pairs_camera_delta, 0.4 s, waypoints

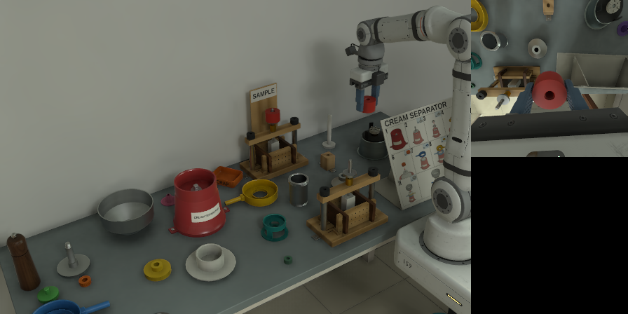R 395 -158 1664, 6 85 52, 82 -34 46, 50. Base. Camera 1065, -6 -85 -52

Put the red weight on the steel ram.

position x=-60 y=+91 z=-107 rotation rx=-0.8 ry=-8.0 rz=-4.7 grip=-10
